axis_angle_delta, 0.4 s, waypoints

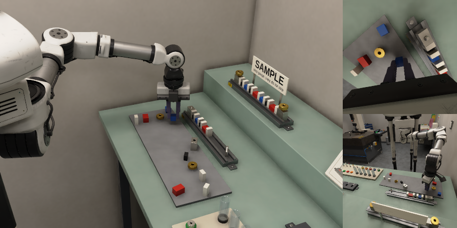R 794 91 47, 1 0 -100, 73 -69 1, 19. Base. Camera 5 -752 751, 58 63 -52, 74 -67 1

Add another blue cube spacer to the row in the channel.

position: 0.8 -5.7 4.3; rotation: -0.03 0.01 1.00 10.2; gripper: 1.1
base: 0.0 0.0 0.0
